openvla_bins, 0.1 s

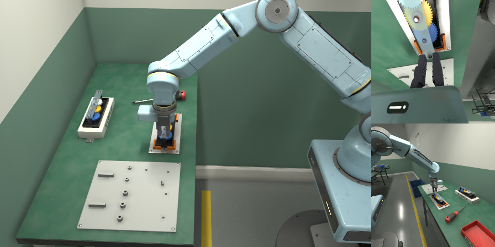R -60 26 1021, 0 76 65, 100 4 -5, 13. Base. Camera 741, 0 -76 -65

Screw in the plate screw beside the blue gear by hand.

127 127 129 128 97 102 47 128 128 128
